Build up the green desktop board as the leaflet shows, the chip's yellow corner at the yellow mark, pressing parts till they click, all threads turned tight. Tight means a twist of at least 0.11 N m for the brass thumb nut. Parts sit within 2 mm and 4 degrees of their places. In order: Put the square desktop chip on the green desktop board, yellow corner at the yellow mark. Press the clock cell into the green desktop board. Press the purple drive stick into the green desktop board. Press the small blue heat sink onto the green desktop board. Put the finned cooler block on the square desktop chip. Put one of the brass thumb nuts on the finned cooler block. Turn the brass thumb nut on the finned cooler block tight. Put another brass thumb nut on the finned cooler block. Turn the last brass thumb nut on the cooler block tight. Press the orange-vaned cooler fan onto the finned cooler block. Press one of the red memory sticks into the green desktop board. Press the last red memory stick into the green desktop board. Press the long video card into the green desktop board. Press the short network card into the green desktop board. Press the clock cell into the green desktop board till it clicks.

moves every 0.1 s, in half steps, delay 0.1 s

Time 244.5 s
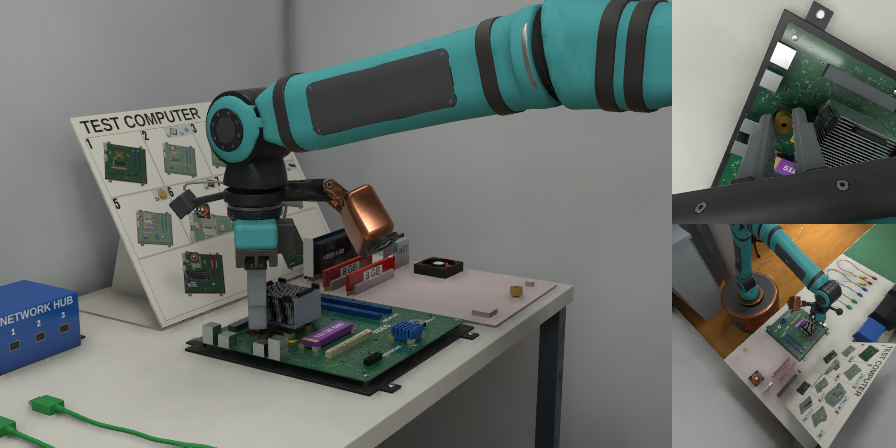C512 R479588510500600500500500600017

R503496500500560500500
hold
hold
hold
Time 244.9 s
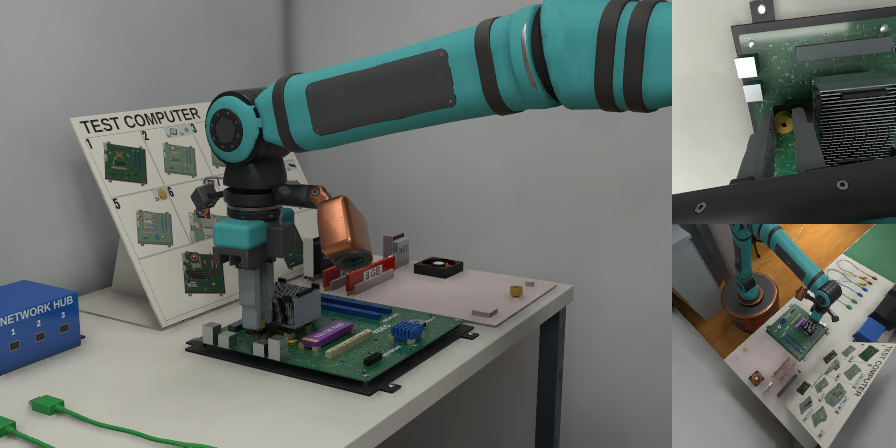C512 R479588510500600500544500590017

R503496500500500500510
R503496500500500500506
hold
hold
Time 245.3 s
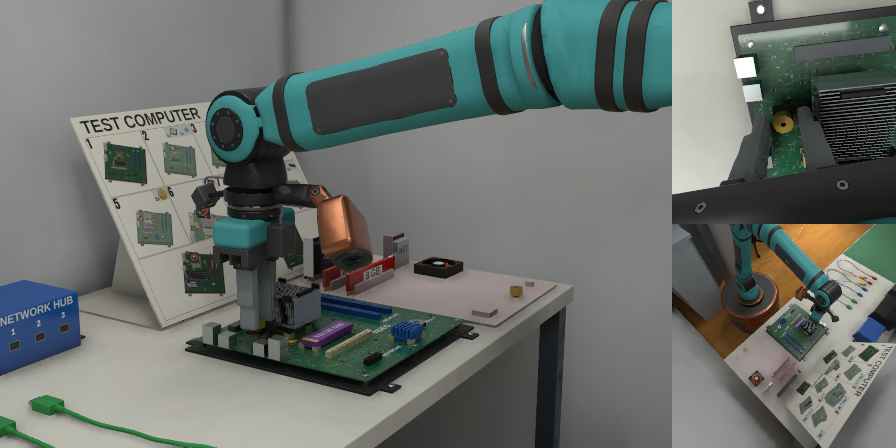C512 R479588510500600500544500590027

R503498500500492500500
R503496500500456500500
R503496500500414500500
R503496500500386500500
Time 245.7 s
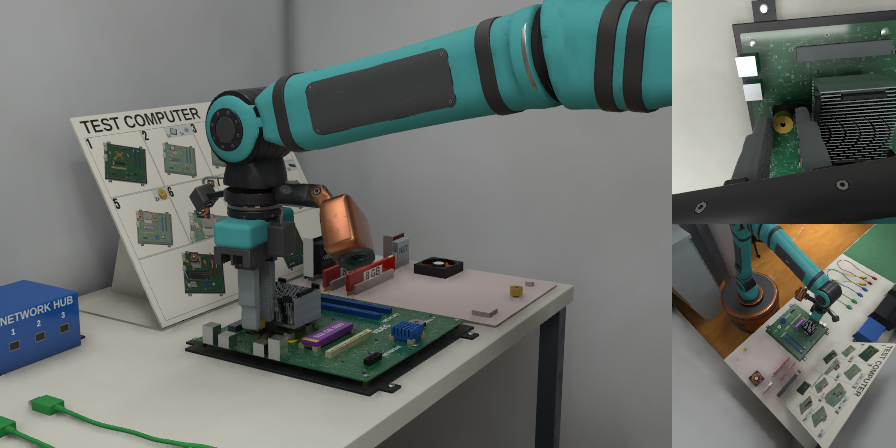C512 R479588510500600500537500593023

R503498500500378500500
R501498498500376500500
R501498498500376500500
R503496497500376500500
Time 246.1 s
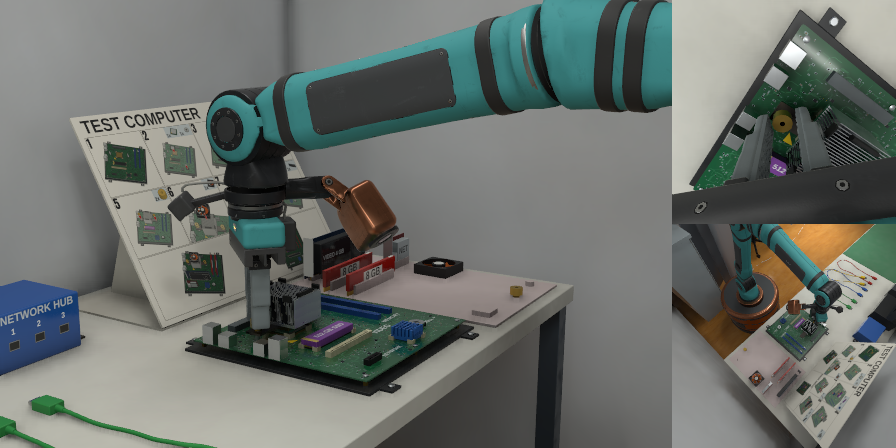C512 R479588510500600500465500594023

R504496498500376500500
R503496500502376501500
R503498500502376501500
R503498500502376501500
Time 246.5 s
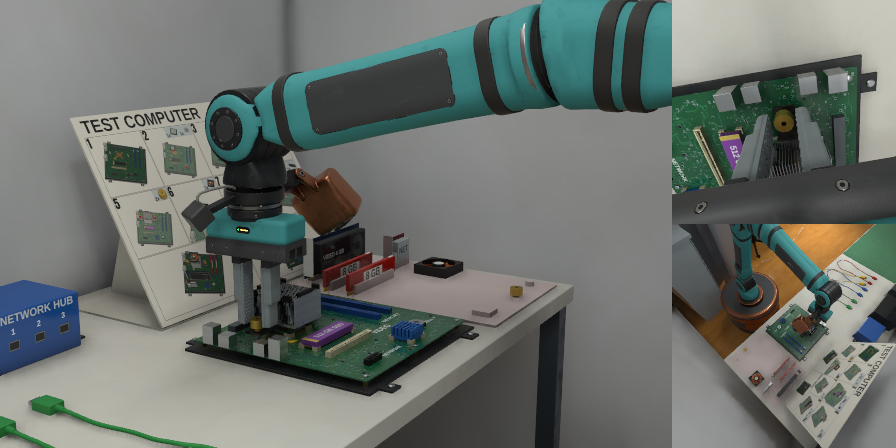C512 R479588510501600500409501541023

R503498500500376500500
R503496500499376502500
R501496498499378502500
R501496498499378502500
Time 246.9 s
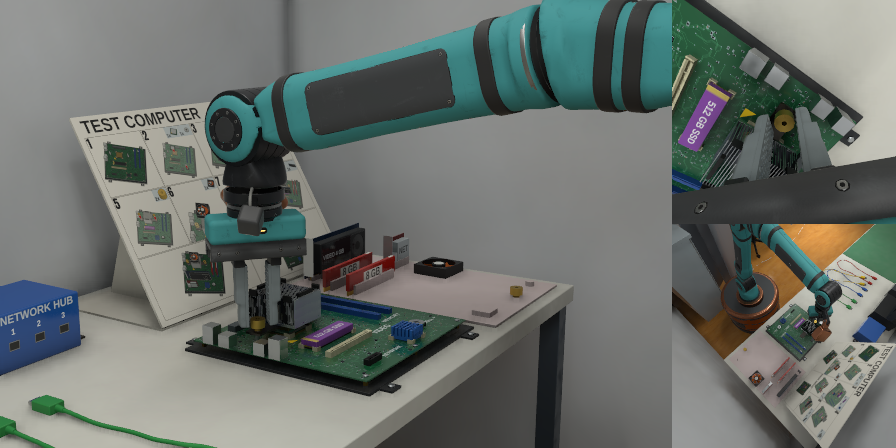C512 R479588510501600500407501464023

R501496498502376501500
R503498500502376501500
R504498498499376502500
R504498498499376502500
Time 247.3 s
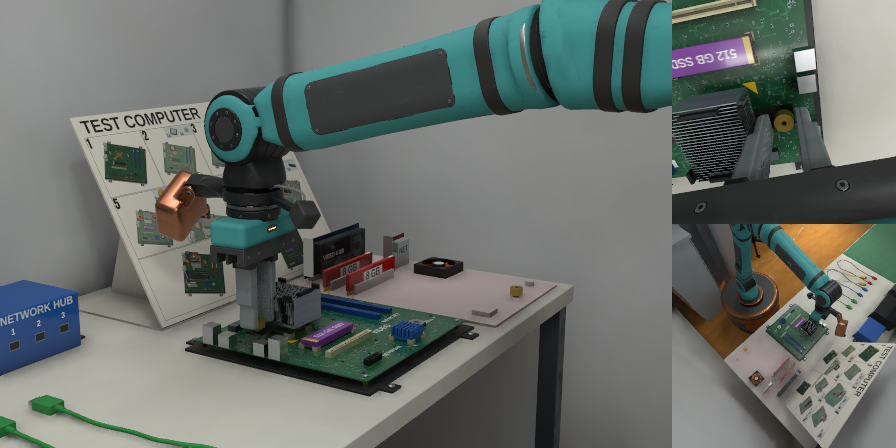C512 R479588510500600500459501409023

R503496500499376502500
R503496500500376500500
R503496500500376500500
R503498500500376500500
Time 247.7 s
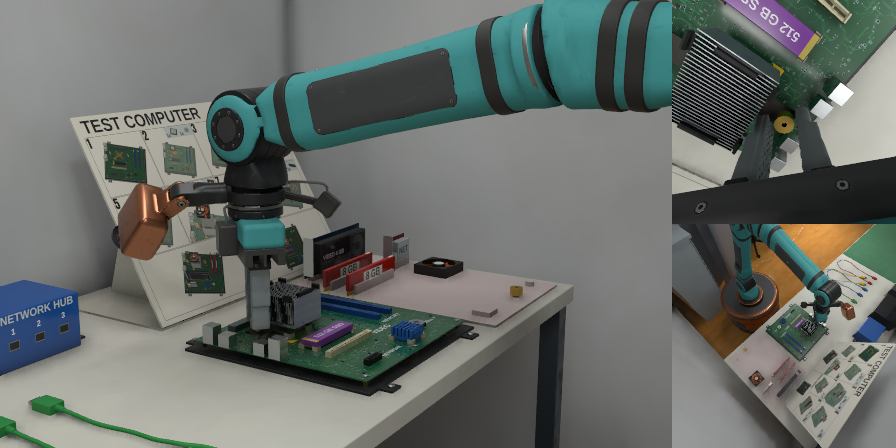C512 R479588510500600500535500406023

R503498500500378500500
R503496500498378499500
R501496498498376499500
R501496498498376499500
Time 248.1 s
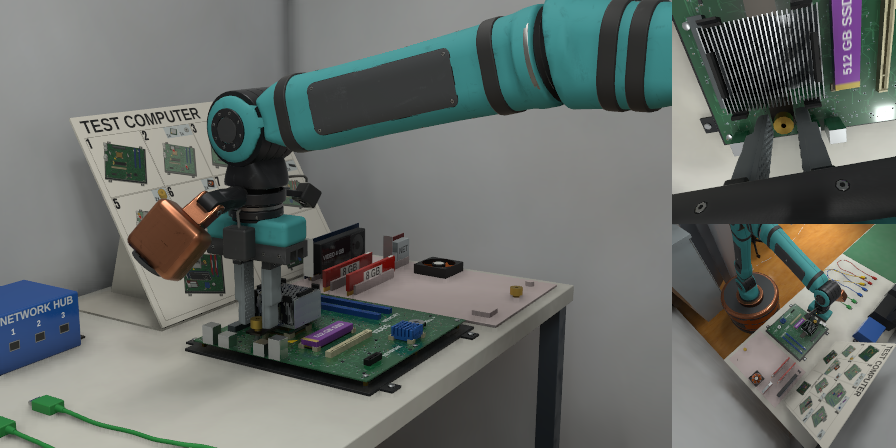C512 R479588510500600501591500458023

R501498498500376500500
R503498500500376500500
R503498500500384500500
R503496500500420500500
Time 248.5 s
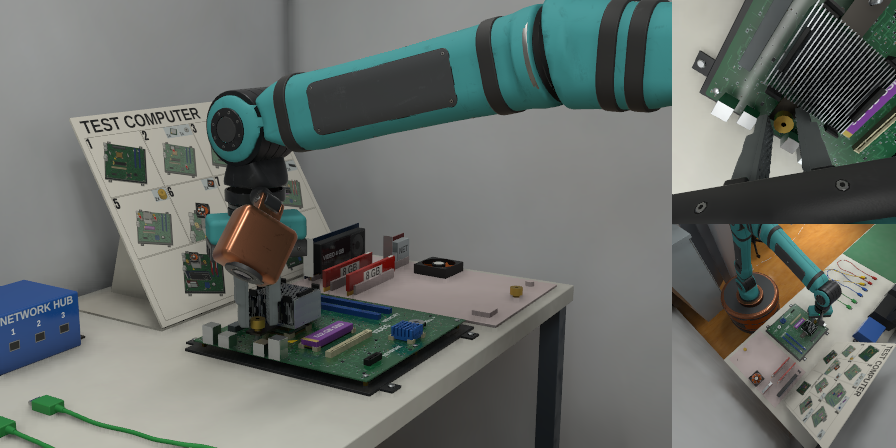C512 R479588510500600500594500535023

hold
R501496498500490500500
hold
hold
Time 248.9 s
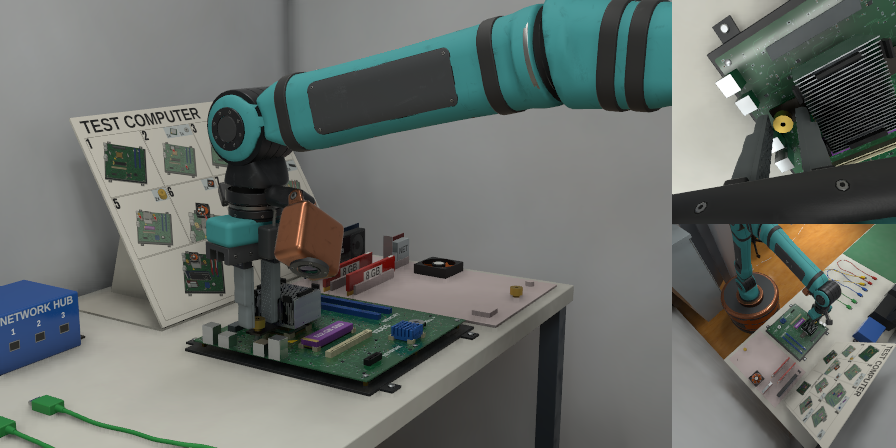C512 R479588510500600500575500566023

R503498500500502500477
hold
hold
hold
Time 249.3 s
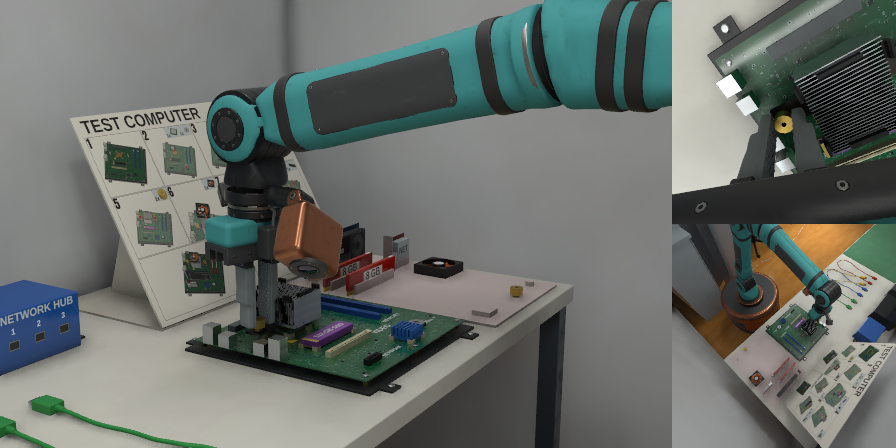C512 R479588510500600500576500565016

R503496500500506500500
R503496500500542500500
R503496500500584500500
R503496500500614500500
